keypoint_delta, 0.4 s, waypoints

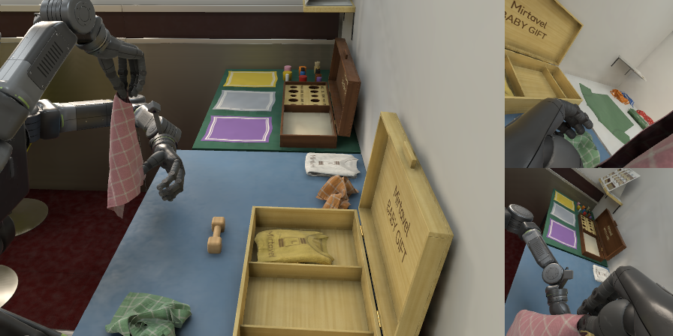R -280 344 1014, 5 99 11, 48 -12 87, 0, tips 12 39 126, 22 51 126, 4 51 127, -13 46 122, -27 49 109. L -241 554 972, -47 22 -86, -88 1 48, 60, tips 15 -9 124, 21 -84 126, 4 -84 125, -13 -85 122, -27 -87 109. Base. Camera 1561, -1 47 88, 100 1 0

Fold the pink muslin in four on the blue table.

R500500500t505521493i499491496m501491495r500500500l500500500 L490500505515500493486501509t500491500i500508500m500509500r500509500l500507500 B500500500
